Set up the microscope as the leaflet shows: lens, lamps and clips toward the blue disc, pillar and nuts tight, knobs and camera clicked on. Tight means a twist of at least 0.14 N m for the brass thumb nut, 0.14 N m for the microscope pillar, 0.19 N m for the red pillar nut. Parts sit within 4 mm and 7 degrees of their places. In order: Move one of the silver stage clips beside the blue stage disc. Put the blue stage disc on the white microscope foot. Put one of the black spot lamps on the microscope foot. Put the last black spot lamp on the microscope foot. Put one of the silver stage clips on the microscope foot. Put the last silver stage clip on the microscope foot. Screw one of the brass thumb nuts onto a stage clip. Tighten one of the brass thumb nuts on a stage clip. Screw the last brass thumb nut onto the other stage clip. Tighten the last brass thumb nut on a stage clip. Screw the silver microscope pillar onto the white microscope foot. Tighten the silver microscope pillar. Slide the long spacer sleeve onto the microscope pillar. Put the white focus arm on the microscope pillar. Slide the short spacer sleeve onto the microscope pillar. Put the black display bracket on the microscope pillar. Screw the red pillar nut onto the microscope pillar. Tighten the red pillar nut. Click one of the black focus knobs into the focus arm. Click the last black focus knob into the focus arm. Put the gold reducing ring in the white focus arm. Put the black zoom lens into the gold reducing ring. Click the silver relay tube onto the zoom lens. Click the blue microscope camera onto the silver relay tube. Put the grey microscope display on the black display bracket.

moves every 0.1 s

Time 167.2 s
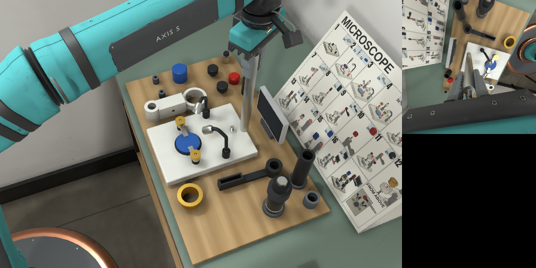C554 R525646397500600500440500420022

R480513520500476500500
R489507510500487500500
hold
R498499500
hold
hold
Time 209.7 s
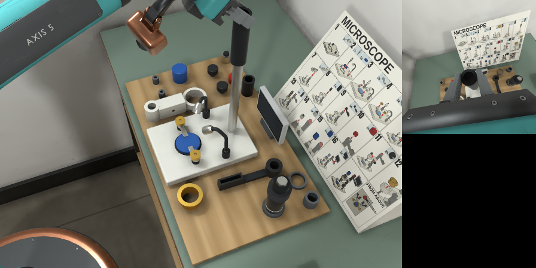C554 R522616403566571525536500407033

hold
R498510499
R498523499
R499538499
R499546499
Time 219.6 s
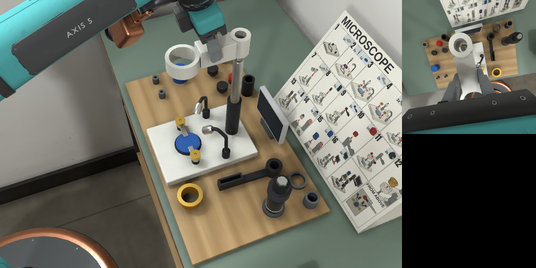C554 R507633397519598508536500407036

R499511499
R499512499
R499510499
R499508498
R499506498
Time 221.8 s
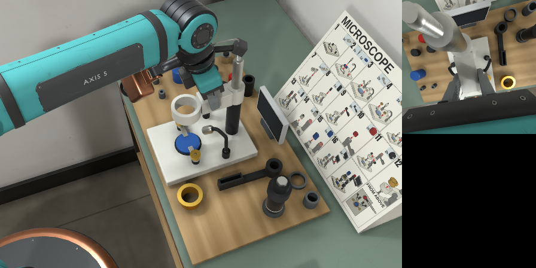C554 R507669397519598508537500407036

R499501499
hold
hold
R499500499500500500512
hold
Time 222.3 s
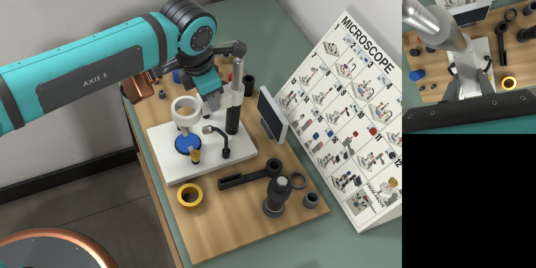C554 R507670397520598508537500407046

hold
hold
R498492499500501501509
R496480499
R495466508499503502500
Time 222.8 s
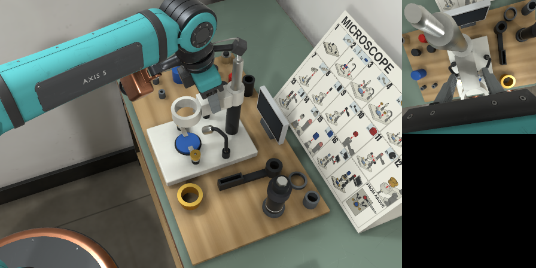C554 R506667397519598508536500407057

R497456522499506505500
R504460539499510508500
R514474551498512509500
R523496553498511509500
R529519549498509507500
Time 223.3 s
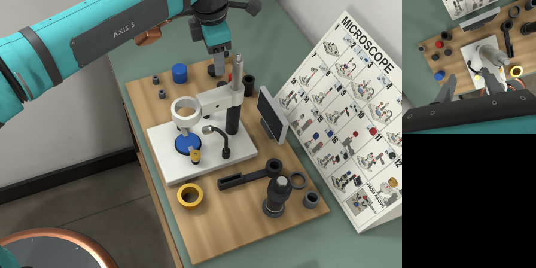C554 R511656415508600503522501403057

R532536542499507505500
R533545537500506504500
R533549534500505503500
R533551532500505503500
R531551529499504503500
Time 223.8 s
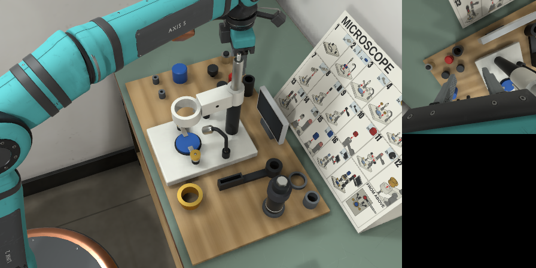C554 R525676431502600501513500401057

R528551525499503502500
R522544520500502502500
R515534514
R509520507501501500500
hold
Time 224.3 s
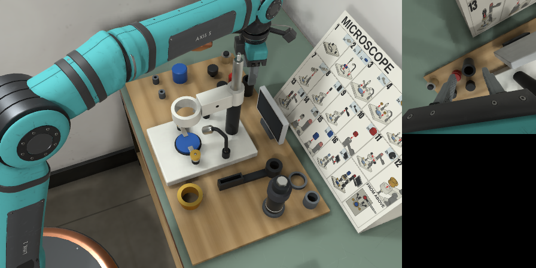C554 R533693439500600500511500401057

hold
R499499500500500500500
hold
hold
R499509499500500500488
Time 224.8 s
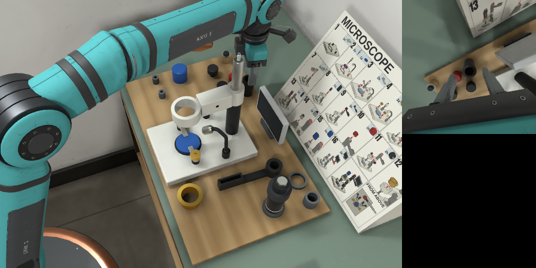C554 R534693439500600500511500401057

R499519499
R499525499
R499522499
R499514499
hold
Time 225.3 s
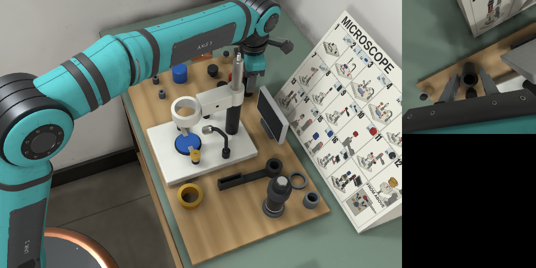C554 R533702439500600500511500401045

hold
hold
R499498499500500500460
R499498499500500500460
R500498499500500500460
R500498499500500500490
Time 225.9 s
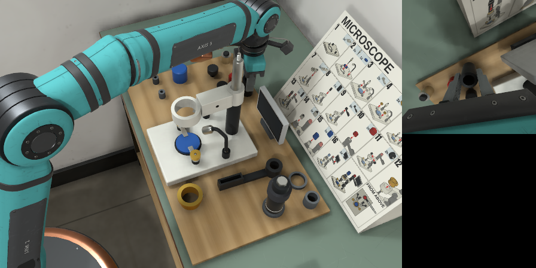C554 R533702439500600500511500401033

R500492499500501500490
R499481499500501500490
R499465499500503500500
R499449498500504500500
R498438497500506500500
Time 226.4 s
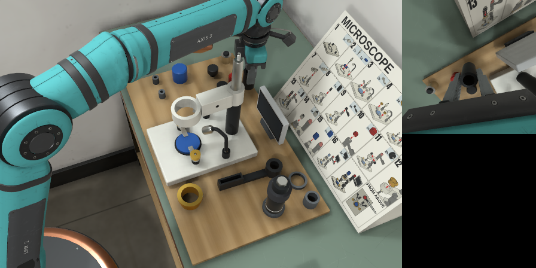C554 R534693439500600500508500400033

R498433496500507500500
R496433492500508500500
R495434487500508499500
R493435481500509499500
R491437475500510500500
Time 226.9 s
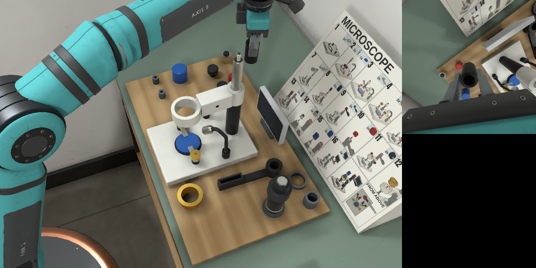C554 R532665435500600500496500400033

R489440470500510500500
R487443466500511500500
R485445462500511500500
R484447460500511500500
R484448459500511500500
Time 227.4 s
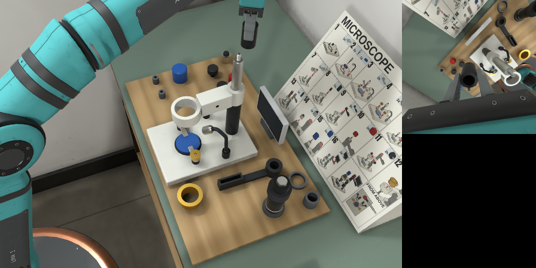C554 R527640421500600500480500402033

R484448459500511500500
R485457459500512500500
R486473460500513500500
R488492469500511500500
R492506480499508500500
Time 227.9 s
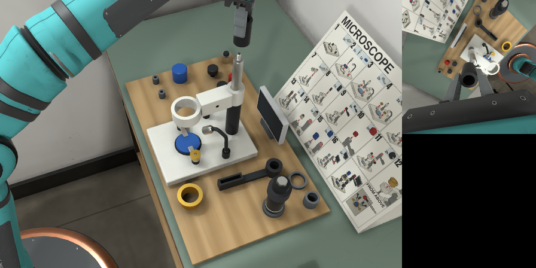C554 R521625404500600501463501407033

R496511491
R499508497500502500500
R499503499
hold
hold
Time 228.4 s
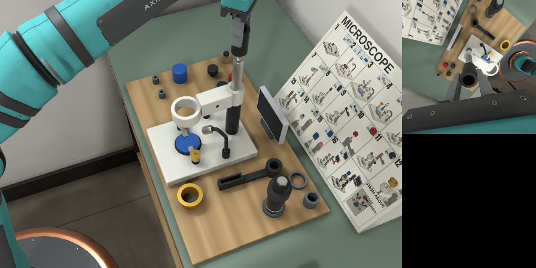C554 R521629402500600500459500409033

R499500499
R499503499501500499500
R499508499
R499511499
R499513499
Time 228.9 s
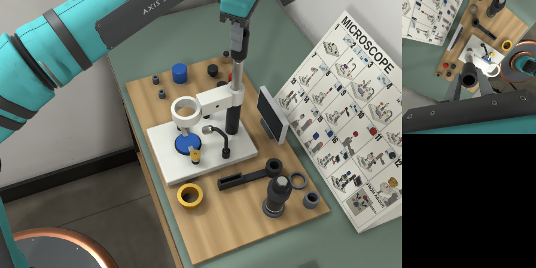C554 R521632403501600501459501409033

R499511499
R499509498
R499506498
hold
hold
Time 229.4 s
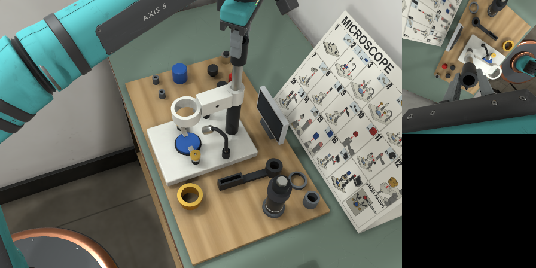C554 R521636402501600501459501409033

R499499499
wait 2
R499508499
R499519499
R499533499
R499539499
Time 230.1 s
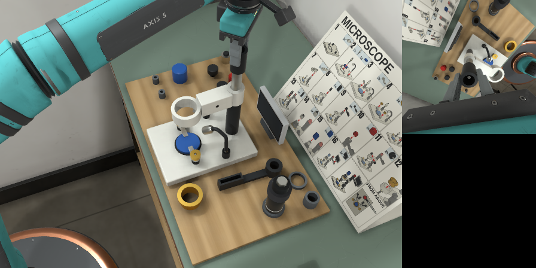C554 R521643403501600501459501409033

R499539499
R499533499
R499523499
R499514499
R499507499
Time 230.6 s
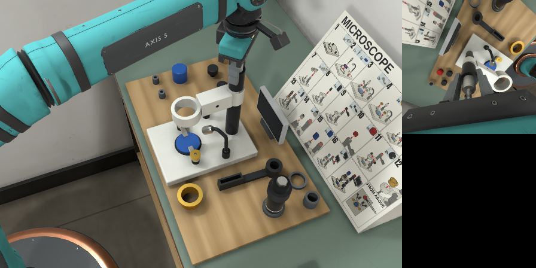C554 R521655403501600501459501409033

hold
hold
R499500499500500500512
hold
hold
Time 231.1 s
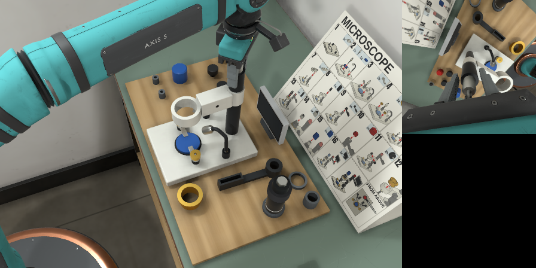C554 R521656403501600501459501409045

hold
R499496498
R499487498
R499474498500503501500
R498456498501513502500
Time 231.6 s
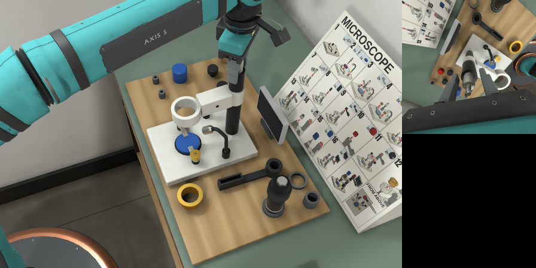C554 R520653402501600501458501409045

R499445496502525503500
R499447490503537504500
R501459483504545505500
R502481475506550505500
R504501469507552504497
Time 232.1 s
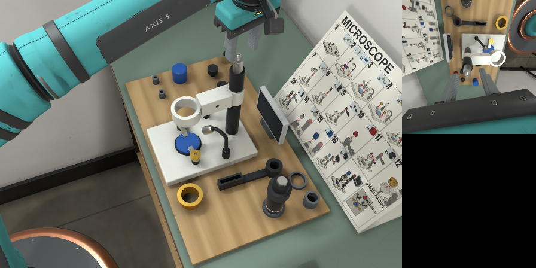C554 R521634398496600507418501443045

R505521463508553503500
R507535460508552501500
R507545459508551500500
R508550460507550499500
R508554463507548498500
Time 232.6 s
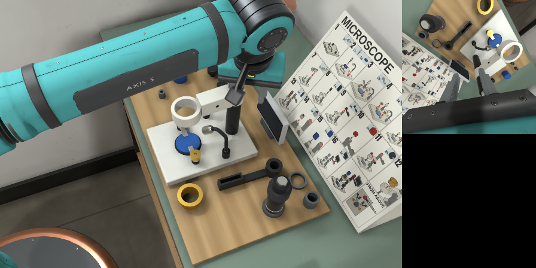C554 R525651380505598520403500525042

R507557467506546497500
R506560473505544496500
R505562478504542495500
R504564485504538495500
R503564489503535495500
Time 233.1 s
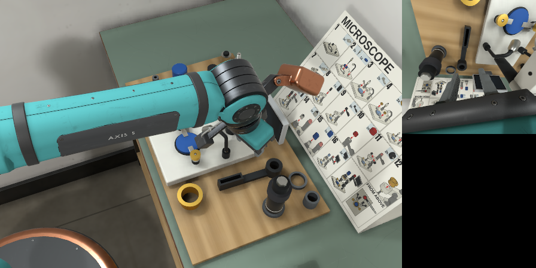C554 R527675371521596519434499575042

R502562494502530495500
R501557497501527495500
R501545498501520496500
R500530499501514497500
R499516499
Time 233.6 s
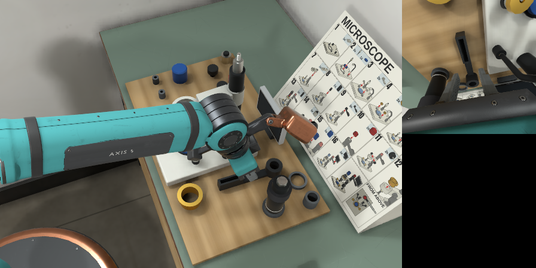C554 R528699369532594512467499594042

hold
hold
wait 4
R500499500
hold
hold
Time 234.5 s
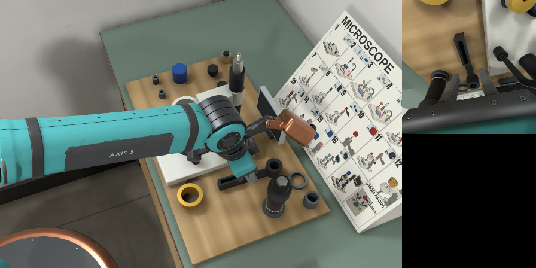C554 R528700369533594511468500595042

hold
R501505501500501500488
R504512501
R506519502
R507521502
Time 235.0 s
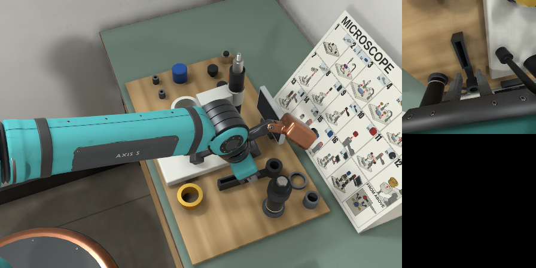C554 R530703370533594511469500595030

R506518502
R504514501
R502507500
R500502500500500500470
hold
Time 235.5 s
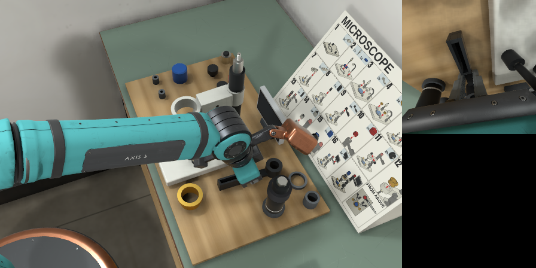C554 R532709371533594511469500595018

hold
hold
R500497499500499500500
R499488500500497500500
R499475500500494500500
R499458501500487500500
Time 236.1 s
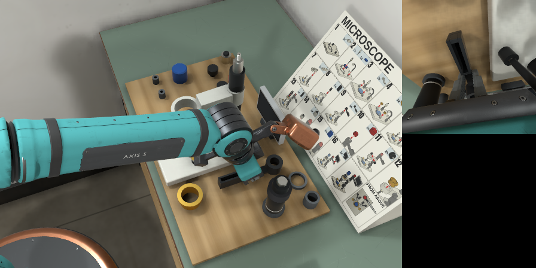C554 R532705371532594512464500593017

R499445501500481500500
R499438501500477500500
R498436501500476500500
R497435502500475500500
R497435503501474500500
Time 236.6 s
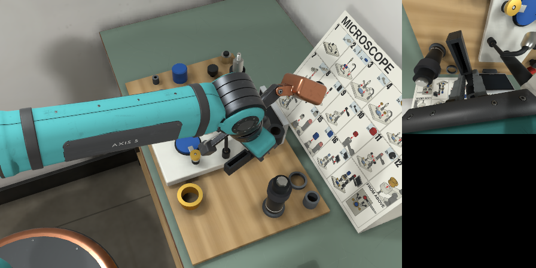C554 R531678372526594522435501576017

R497435506501473500500
R496436510501471500500
R495436514500468500500
R495437517500466500500
R494439521500464501500
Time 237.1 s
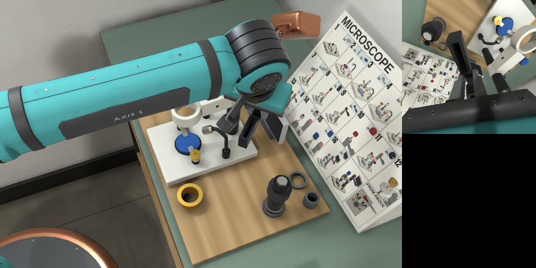C554 R529651377514594531407501538017

R494441525500463501500
R493445527501462501500
R492452527501462501500
R493471523501462501500
R493490519500463501500
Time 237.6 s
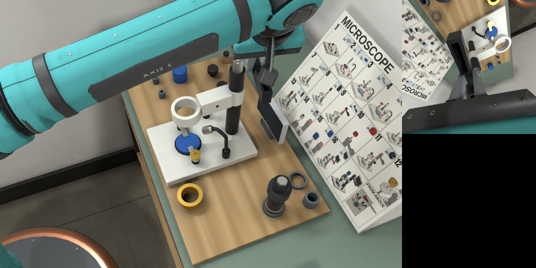C554 R527632387497594534401501487017

R495507512500471501500
R497513506500481501500
R498511501
hold
hold
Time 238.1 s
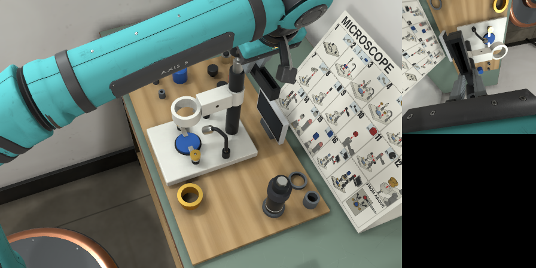C554 R526635390486594531408500460017

hold
R500501500
R500504500
R499508500501500500500
R499512499
R499513499
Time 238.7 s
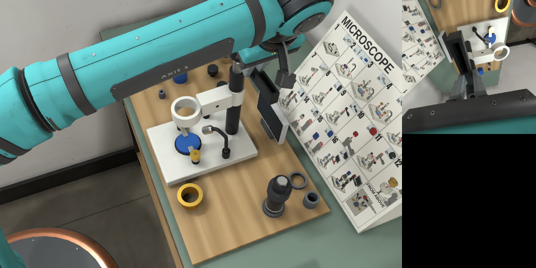C554 R526639390486594532408500460017

R499512499
R499509499
R499507499
hold
hold
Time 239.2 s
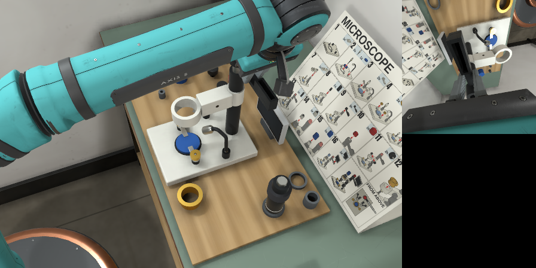C554 R526643390486594532408500460017

hold
hold
R499507500
R499515500
R499518500
R499514499
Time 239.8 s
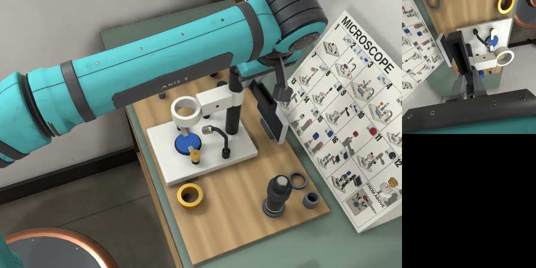C554 R526647390486594532408500460017

R499508499
hold
R499501500
hold
hold
R499501500499500500512
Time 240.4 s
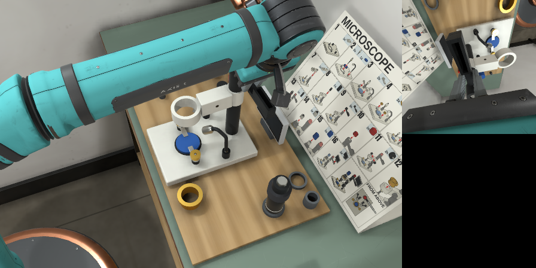C554 R526649390486593533408500461017

hold
hold
hold
R501493501499498498528
R505483505499494497500
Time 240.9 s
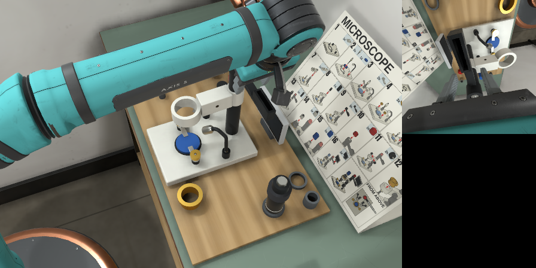C554 R526649391487594531409501459057

R511474516497487494500
R517468531495479491500
R520474546494474489500
R519488556494473490500
R513507558495478492500
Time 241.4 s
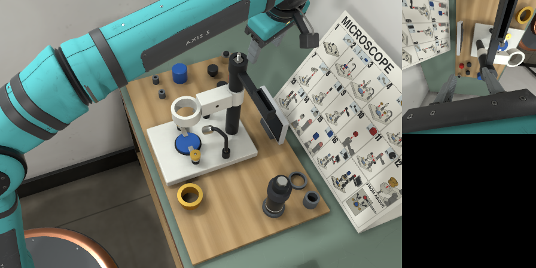C554 R534640407491597521427508432057

R507526556497485494500
R501540551498491497500
R498547547499495498500
R497551545500496499500
R496552543500496499500
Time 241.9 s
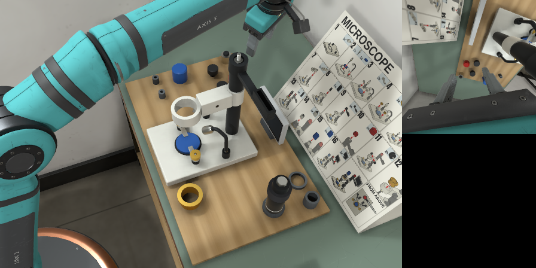C554 R534658429493598517436508423057

R495554541499494498500
R493555538498491497500
R489557534497486496500
R486558530496481495500
R484558525494476494500
